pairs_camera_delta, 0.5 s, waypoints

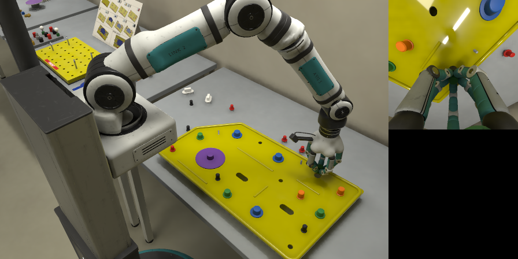R 410 122 1140, 5 77 64, 89 -33 32, 16, tips 0 -15 146, 14 -5 145, 10 13 146, -10 13 146, -15 -5 145. Base. Camera 885, -6 -77 -64

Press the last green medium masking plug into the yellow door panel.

position x=+2 y=+21 z=+17 rotation rx=-0.4 ry=+0.2 rz=-0.3 grip=-15 thumb thumb_x=+0 thumb_y=+11 thumb_z=-6 index index_x=-11 index_y=+3 index_z=-6 middle middle_x=-10 middle_y=-13 middle_z=-9 ring ring_x=+9 ring_y=-13 ring_z=-9 little little_x=+14 little_y=+5 little_z=-8 | base forward=+0 left=+0 turn_left=+0.0
